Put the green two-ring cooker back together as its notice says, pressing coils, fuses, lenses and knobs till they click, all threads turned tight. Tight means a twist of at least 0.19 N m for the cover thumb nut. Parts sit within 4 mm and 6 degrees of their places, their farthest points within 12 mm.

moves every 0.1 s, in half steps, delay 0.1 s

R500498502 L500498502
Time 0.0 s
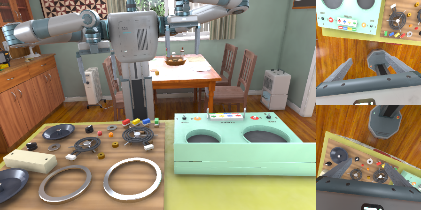C524 R429573484500600500598500521128e346518491 L528552501500600500402500479128e601496542

B503501504
B509503514
B518507528
B527511542
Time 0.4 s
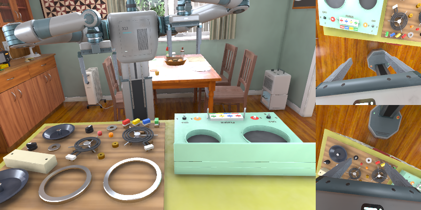C524 R436573480501600500597499525128e353518483 L533551501501600500403500475128e606496545

B534514554
B539517563
B543519569
B545520572
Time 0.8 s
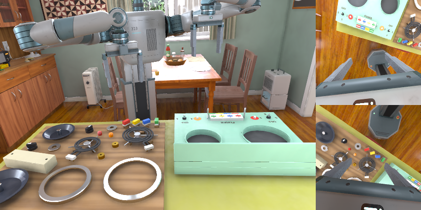C524 R473573463500600501591500542128e390518451 L565552502500600500409500458128e627496559

B545520573
B543519570
B539517564
B534515556
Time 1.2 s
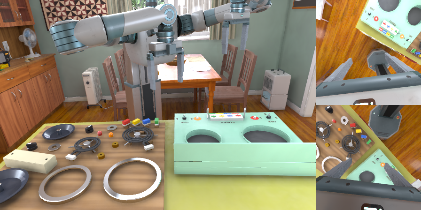C524 R517573453500600501580500561128e437517424 L598552511500600500420500439128e647495580

B528512546
B521508534
B512504520
hold
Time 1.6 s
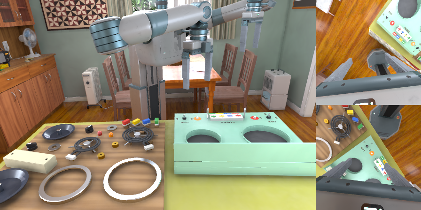C524 R540573453499600500573500569128e464517415 L615552519499600500427499431128e655495592

hold
hold
hold
hold
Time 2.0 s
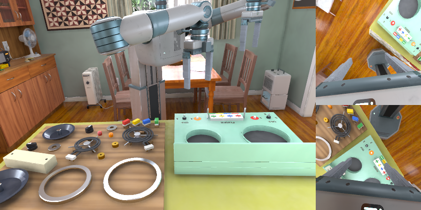C524 R538573453500600500573500569128e463517415 L613551519500600500427500431128e655495592

hold
hold
hold
hold
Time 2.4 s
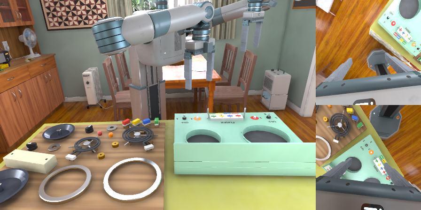C524 R539573452500600500572500569128e464518415 L614552519500600500427500431128e655496592

hold
hold
hold
R488502498500502500460 L504498511
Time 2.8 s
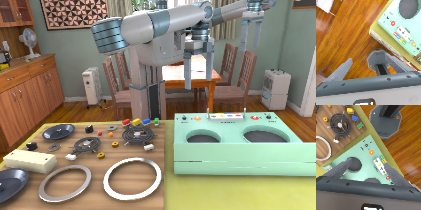C524 R539573452500600500573500569128e464518415 L614552519500600500427500431128e655496592

R471504491500506500460 L508498524
R443510479500510500460 L518498546
R418514469500516500460 L529498564
R396520458500522500460 L535498578
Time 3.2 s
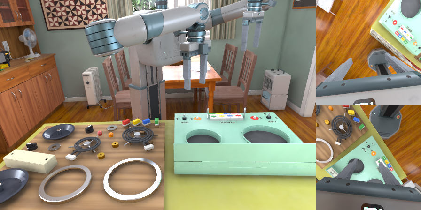C524 R531575449500600501576500565054e454519415 L617552525500600500427500431128e656497599

R385522452500528500484 L537498578
R379524449500530500500 L529498564e501512569
R378526447500532500500 L520498544
R376526447500536502500 L510500524
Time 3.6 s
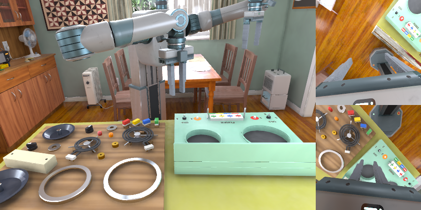C524 R510579440501600501586499551038e428522421 L622552536500600499427499431128e656500613

R376526447500538502500
R375526449500538502500
R377526449498538502500
R377524449498540502500 L499498504
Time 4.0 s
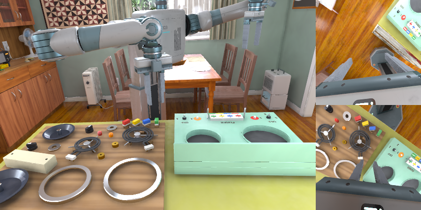C524 R489584430500600501596500529038e404523434 L623552537500600500427500431128e656500614

R377524449498542500500
R377524449500542500500
R377524449500544502500e423492575
R377524449500544502500e434496571
